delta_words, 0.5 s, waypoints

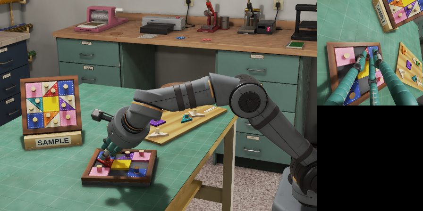R -158 589 1243, -43 69 58, -41 -72 56, 23. Camera 641, -1 34 94, 100 2 0

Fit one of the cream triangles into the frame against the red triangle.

R right 20 up 22 away 56 ccw 1 open 4
